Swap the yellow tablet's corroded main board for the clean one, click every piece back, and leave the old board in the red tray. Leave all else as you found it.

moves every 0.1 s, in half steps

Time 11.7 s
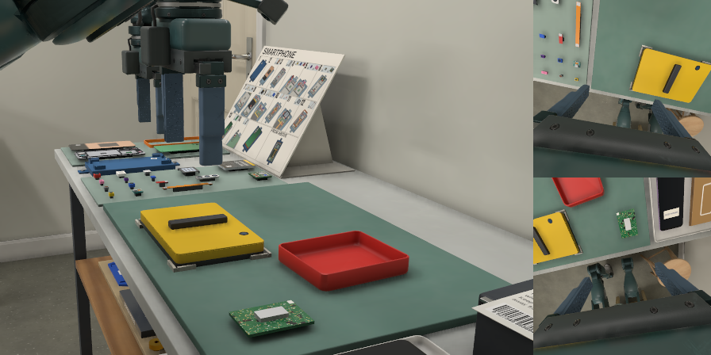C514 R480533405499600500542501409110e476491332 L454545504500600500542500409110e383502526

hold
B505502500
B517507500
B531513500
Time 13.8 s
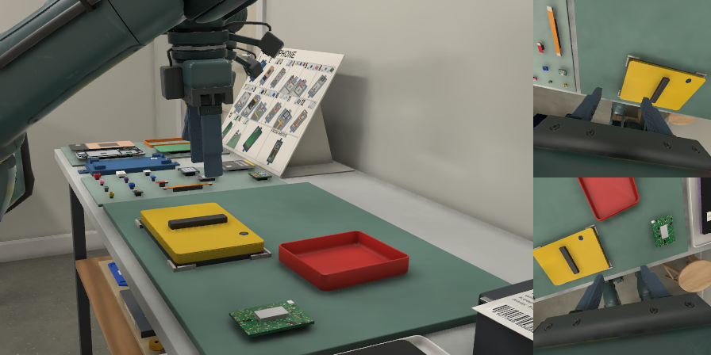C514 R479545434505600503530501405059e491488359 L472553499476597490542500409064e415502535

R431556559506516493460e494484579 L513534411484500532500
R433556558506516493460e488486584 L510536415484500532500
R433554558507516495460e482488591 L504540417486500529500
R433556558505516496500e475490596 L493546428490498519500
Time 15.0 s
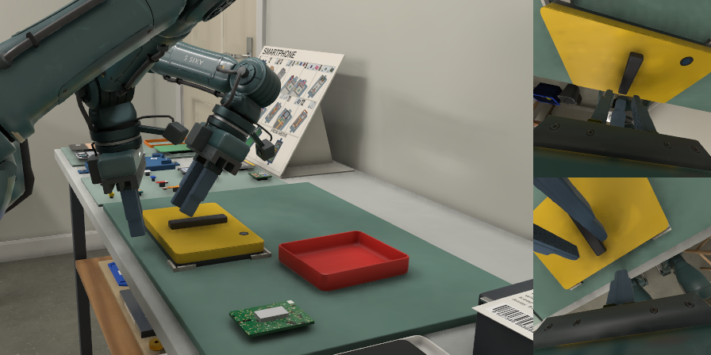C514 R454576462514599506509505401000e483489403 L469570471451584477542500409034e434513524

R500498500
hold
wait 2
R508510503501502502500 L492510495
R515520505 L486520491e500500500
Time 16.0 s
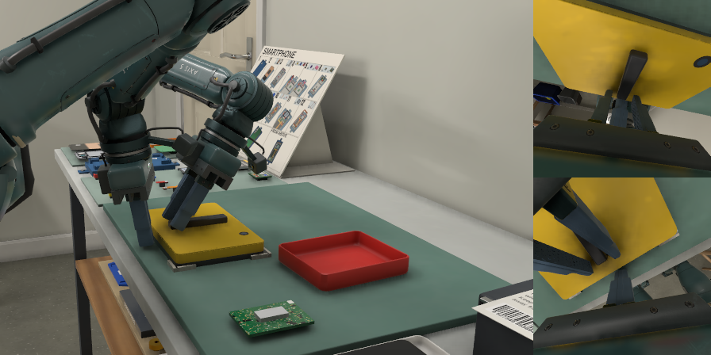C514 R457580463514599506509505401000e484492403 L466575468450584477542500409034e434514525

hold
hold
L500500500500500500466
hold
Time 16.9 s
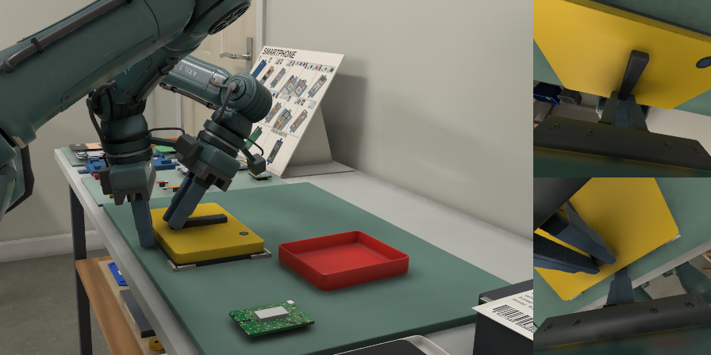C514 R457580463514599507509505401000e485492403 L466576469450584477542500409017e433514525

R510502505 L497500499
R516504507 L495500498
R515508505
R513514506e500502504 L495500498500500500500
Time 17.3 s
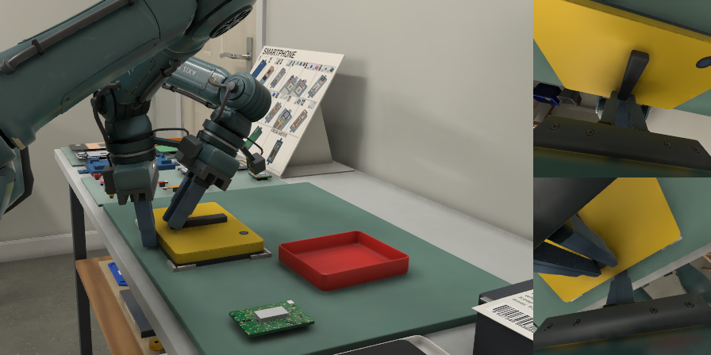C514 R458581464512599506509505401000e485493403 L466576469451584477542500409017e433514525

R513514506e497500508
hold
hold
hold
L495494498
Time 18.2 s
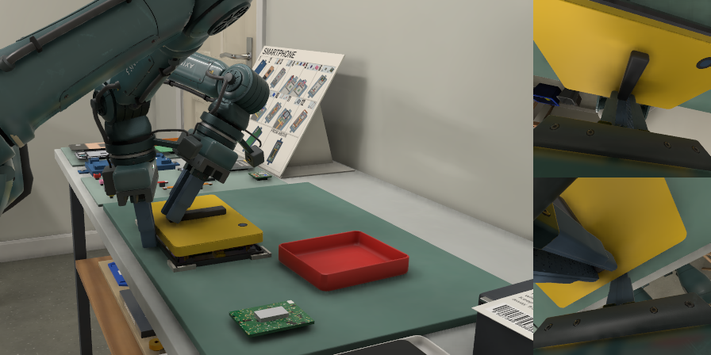C514 R458581464512599506509505401000e485492403 L465573468451584478542500409017e433513525

hold
L500496500
hold
R510510505
R494500496
R476488488
R471472486
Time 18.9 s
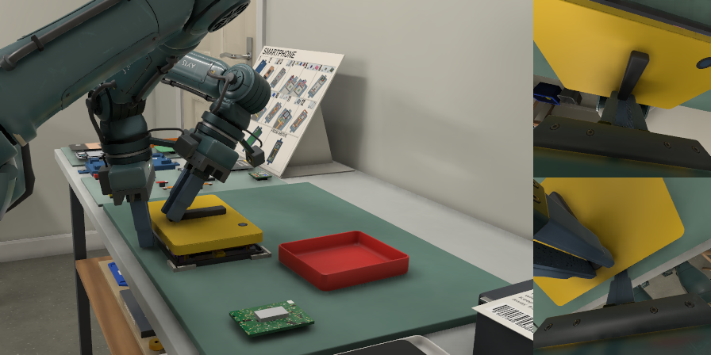C514 R456580463513599506509505401000e484491403 L465572468450584477542500409017e433513525

R484460491500502500540 L500498500
R500458496501510502540 L505492509
R510462498501518502540 L511484524
R517474500500528504540 L526486550
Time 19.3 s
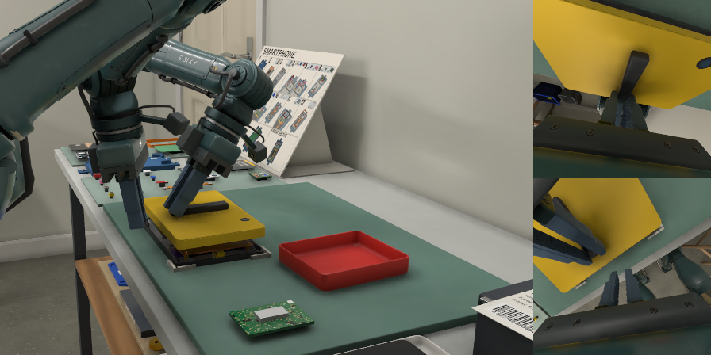C514 R455571461513599506502506400017e483487400 L466570471450584477542500409017e432512526

R522490500500534504540 L540494575
R528502500500536504540 L548500591
R528504500501538504535e501498491 L549502597e507508497
R528502500501538504500e501496491 L550502596e513506489
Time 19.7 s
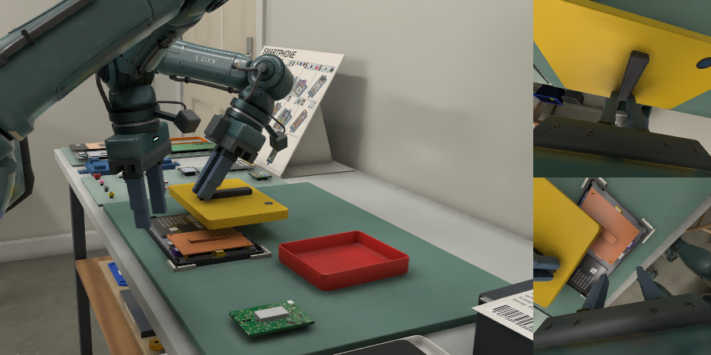C514 R460570461511599503475505403053e484487398 L476570489450583476542500409017e432514526

R530502499502538506500e505500492 L550502596
R530504499500536506500 L547512587
R529504502500536504500 L538526571
R529502502501538504500 L520534541
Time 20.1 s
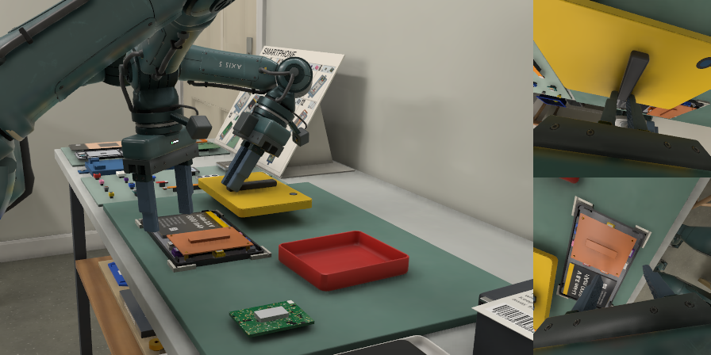C514 R465571461507600501452504412070e485487396 L485571506450583476543500409017e438519521

R530502499501538504500 L508536514
R530504499501536504500 L503528501
R529504502500536506500 L500516500
R527502502500538506500 L500508500
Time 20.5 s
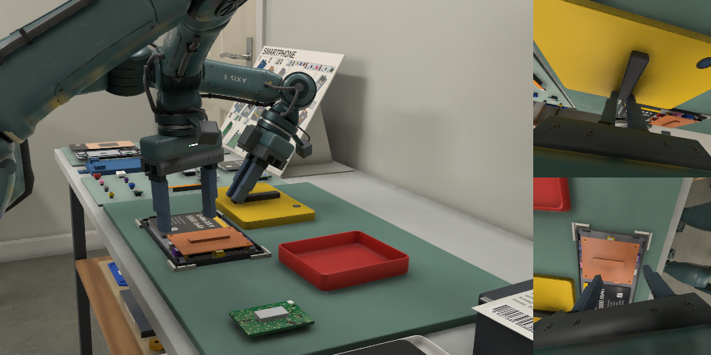C514 R472572462503600500427502432070e487488395 L487578509450584477542500409017e439522520

R528502500501538504500
R524504501501534504500e499498496
R520504501501530504500
R516508502501522502500
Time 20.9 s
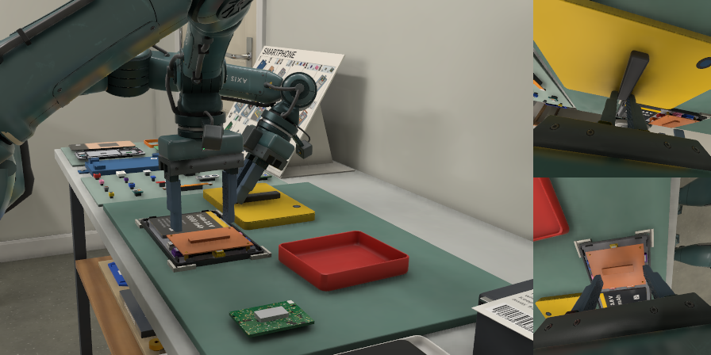C514 R477572462500600500413500451070e487489394 L487578509450583477542500409017e439522520

R515510501501512502500
hold
hold
hold
L500500500500500500500
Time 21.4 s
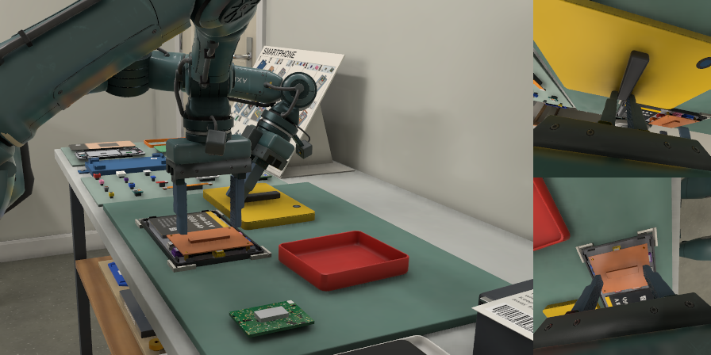C514 R479574462499600500409499458070e488490393 L487578509450583477542500409017e439522520

hold
R500502500
hold
L500500500500500500515
R500500500
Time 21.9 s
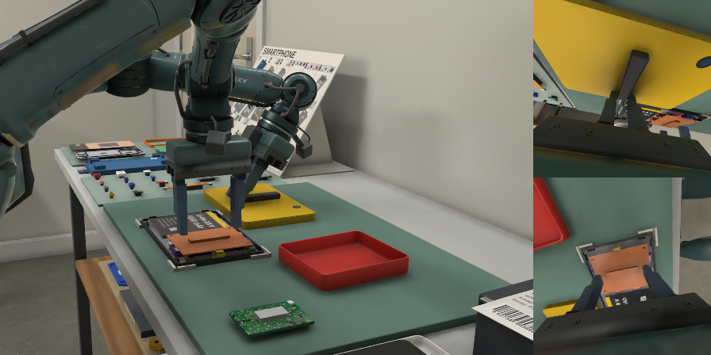C514 R479574462499600500409499458070e488490393 L487578509450583477542500409018e439522520

hold
hold
L503496501
L510486505501500497500
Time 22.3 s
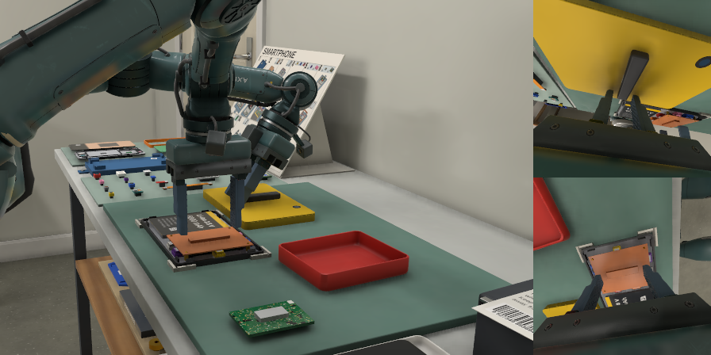C514 R479574462499600500409499458070e488490393 L487577509450583477542500409032e440522520

L511478502498500494468
L506476493493496488500
L498482484488494481500
L488490475482492477500
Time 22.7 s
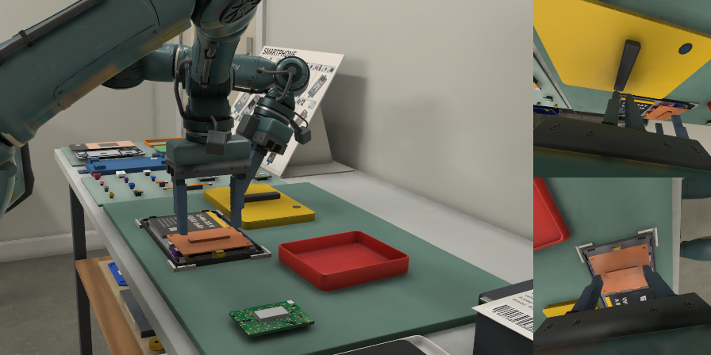C514 R479574462499600500409499458070e488490393 L488573507460587470544490411007e436519524

L481498469479492474500
L479498467478490472500
L479498467480490471500
L478498466480490471500
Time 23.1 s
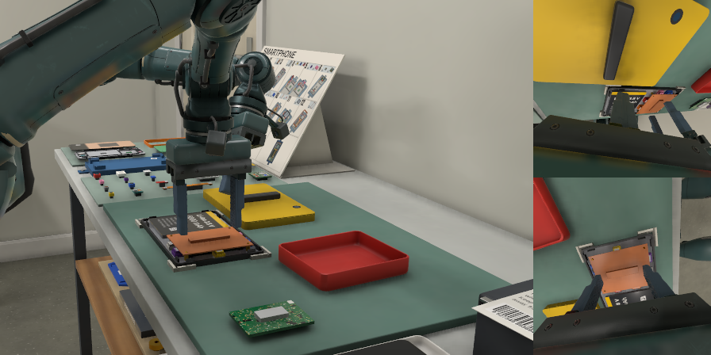C514 R479574462499600500409499458070e488490393 L483572500481587455546467417000e421520536

L478498466478492472500
L479498467478492472500
L479498467478492472500e433518531
L479498467478490472500e433518526
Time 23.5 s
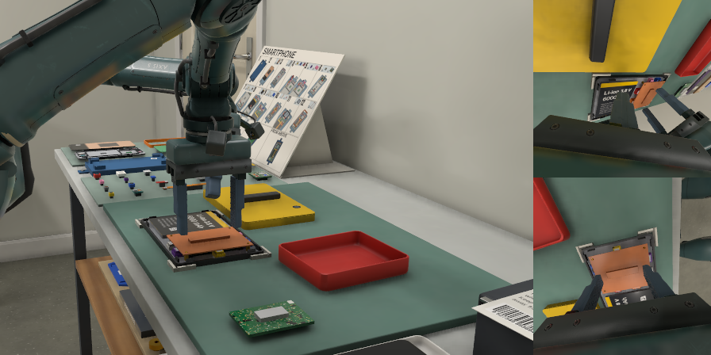C514 R479574462499600500409499458070e488490393 L479572494500582443542448426000e406523545

L479496467480490471500e431520522
L479496467480492471500e430520519
L481496469478492472500
L484498470478492472500
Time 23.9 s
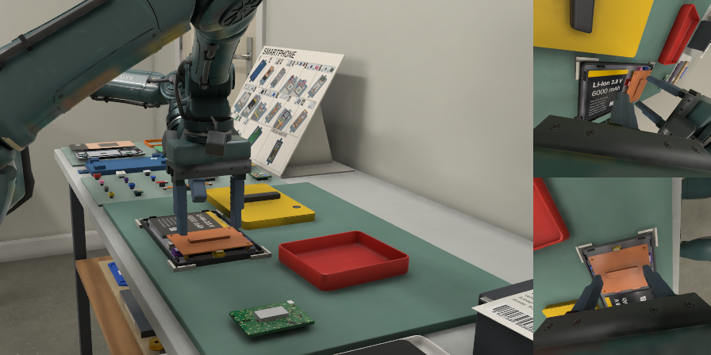C514 R479574462499600500409499458070e488490393 L475571487521570432533429438000e392528549

L487504466482492475500
L493518460486494482500
L499526458491496488500
L504528466
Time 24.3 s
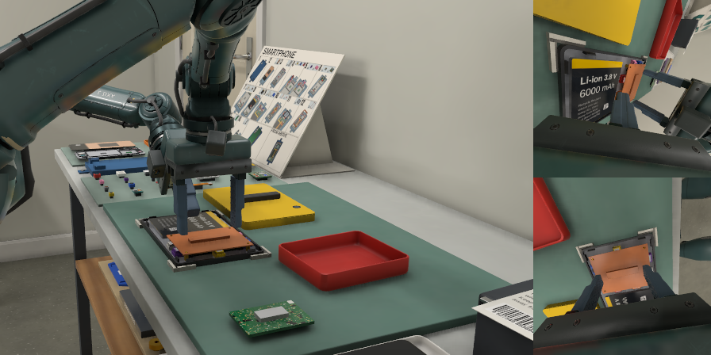C514 R479574462499600500409499458070e488490393 L473575478534558426525418448000e386533549

L507526478499500498500
L505524490
L498524501
L495526504
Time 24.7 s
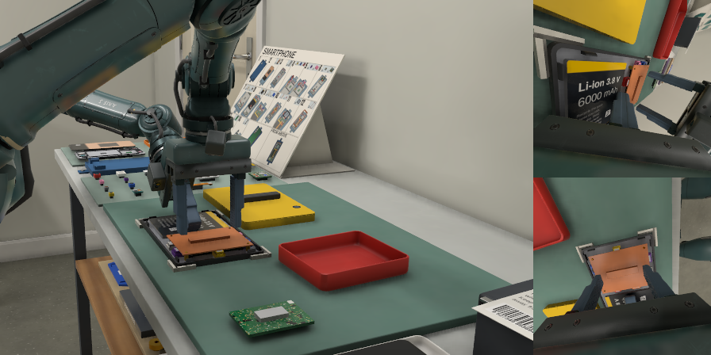C514 R479574462499600500409499458070e488490393 L474579476535557426523418448000e388535549

L493534505
L491536505
hold
hold
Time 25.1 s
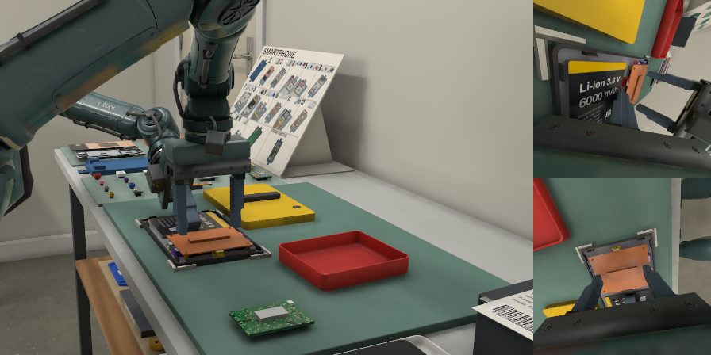C514 R479574462499600500409499458070e488490393 L474579476536555424521416450000e387536549

hold
R501512504 L494536502
R500524506 L496538500
R500522504
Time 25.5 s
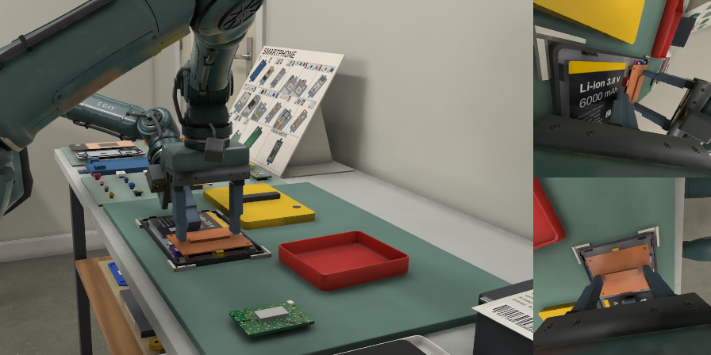C514 R479577462499600500409499458070e488491394 L474579476536554424521416450000e387536549

R501514502
hold
hold
R503502501501500502460
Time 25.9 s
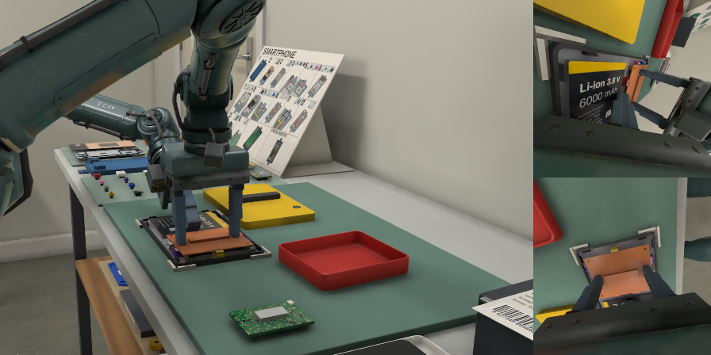C514 R479578462499600500409499458070e488492395 L474579476536555424522416450000e387536549

R503502501501500502460
R503502501498500501460
R501502502498500501460
R500500500498500501490
R500494500500500500490
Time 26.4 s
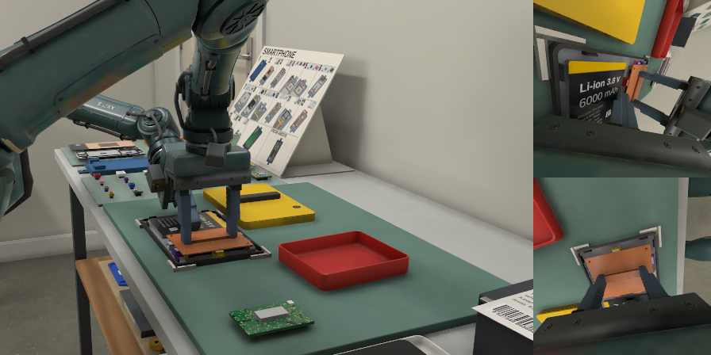C514 R479578462499600500409499458058e489492395 L474579476536555424522416450000e387536549

R500486500500500500490
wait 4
L493540498
L490542497
R500482500 L490544497
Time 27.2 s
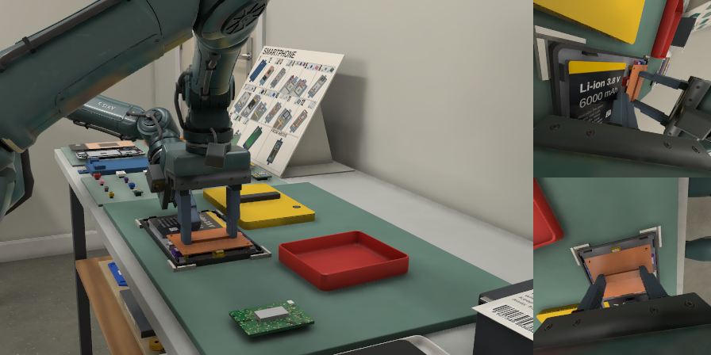C514 R479578462499600500409499458058e489492395 L474579476536554424521416450000e387536549

hold
R500480500
hold
R501492502
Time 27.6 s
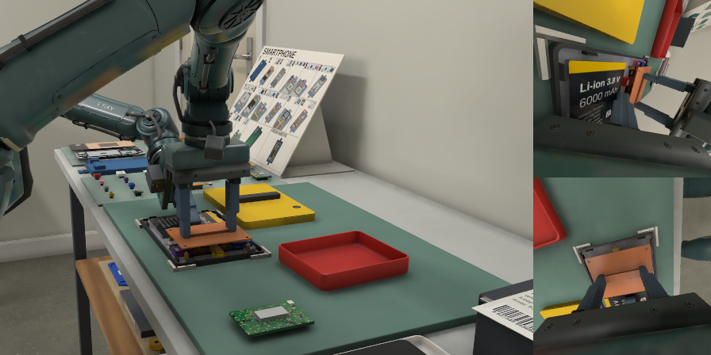C514 R479575462499600501409499458058e488491394 L474579476537554424521416450000e386536549

hold
hold
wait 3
R503502503
hold
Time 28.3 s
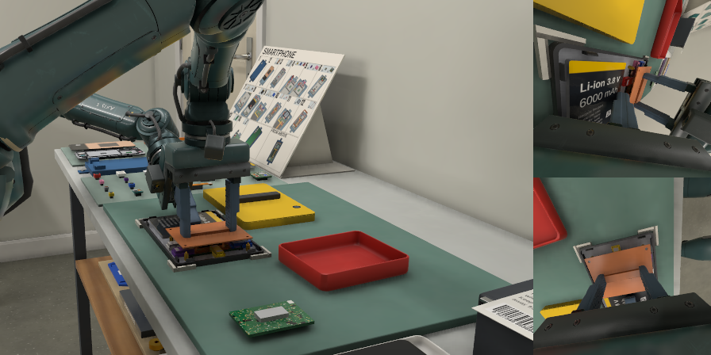C514 R479575462499600500409499458058e488491394 L474579476537554424521416450000e386536549

hold
R503502501
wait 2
R513492506
R528484511
R554488522
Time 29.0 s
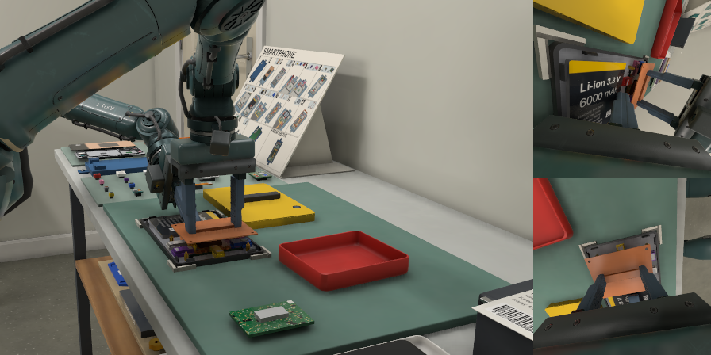C514 R481574463499600501409499458058e489492394 L474579476537554424521416450000e386536549

R579498532e510524520
R594502538e509532529
R599504539
R588518534499500498500
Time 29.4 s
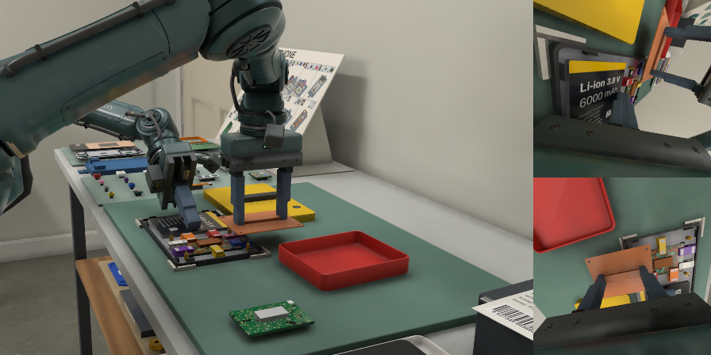C514 R497573470498600500409498458058e491499399 L474579476537554425521416450000e386536549

R574530529
R543536517
R516536507
R503530503
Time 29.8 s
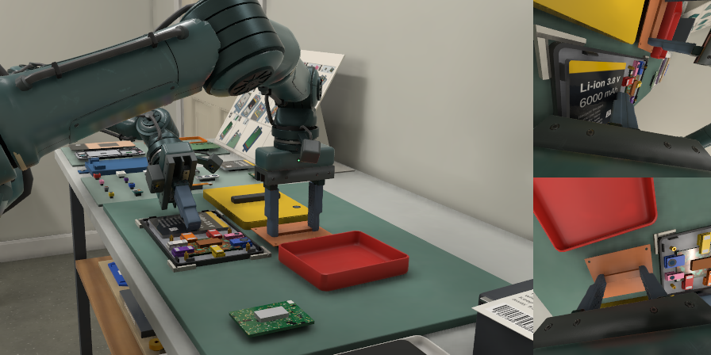C514 R510579474499600500409499458058e492507404 L474579476537554424521416450000e386536549

R501520502
R501510502
hold
hold
R503504501
hold
hold
hold
R503502501
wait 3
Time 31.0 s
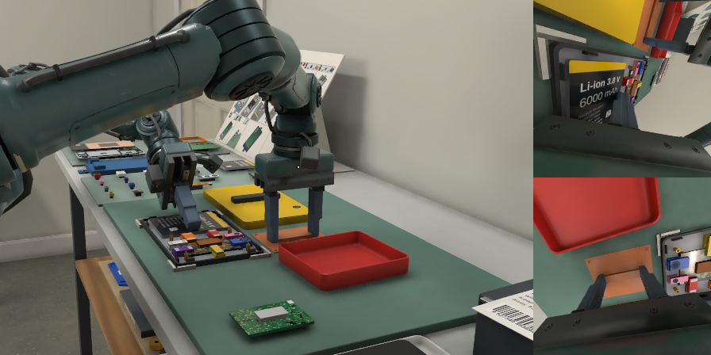C514 R510581474499600500409499458058e492508404 L474579476537554424521416450000e386536549

R501502502500500500511
hold
hold
hold
R503502501
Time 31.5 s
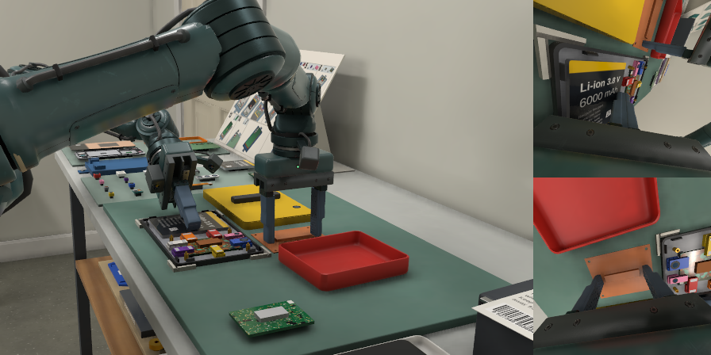C514 R510581474499600501409499458069e492508404 L474579476537554425521416450000e386536549

R503492501
R501480502
R492462497
R476456488
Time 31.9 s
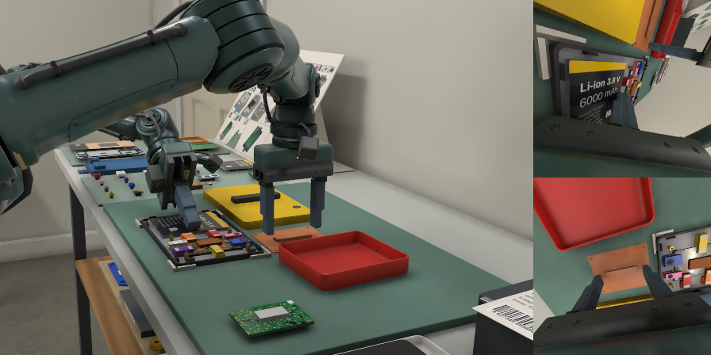C514 R509576474499600501409499458069e491505403 L474579476537554424521416450000e386536549

R451472474
R431494460499500503460
R422504453499500503460
R422504455499500503460e494460464
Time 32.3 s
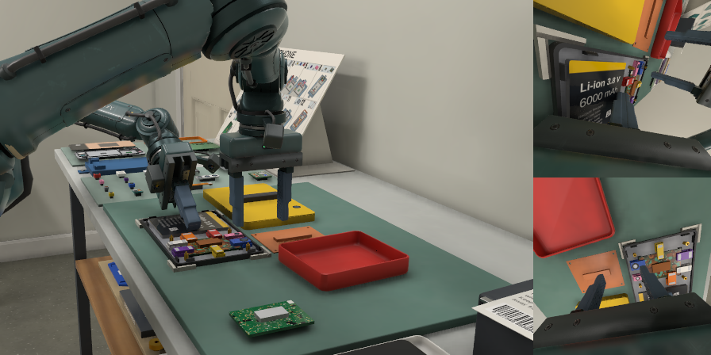C514 R495572466499600500409499458056e492496394 L474579476537554425521416450000e386536549

R428504459501500502463
R439508466
R460516479
R481518490
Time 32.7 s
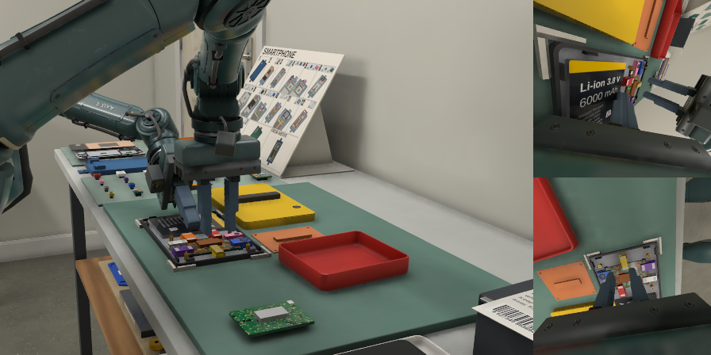C514 R483573459499600501409500458024e490490389 L474579476537554425521416450000e386536549

R495514498
hold
hold
R503502501
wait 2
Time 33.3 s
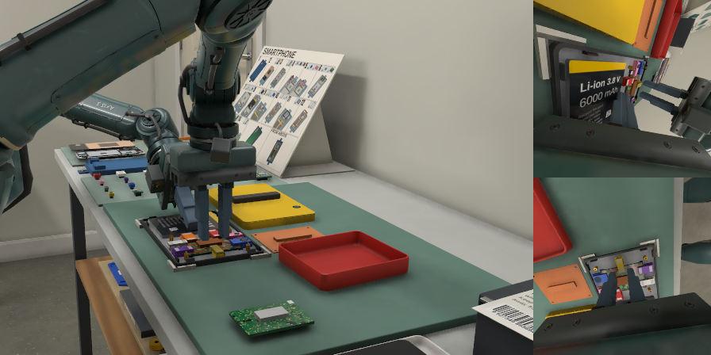C514 R481575458499600501409499458019e490491389 L474579476537554425521416450000e386536549

R503504501
R503514501498500501500
R503522501
R503520503
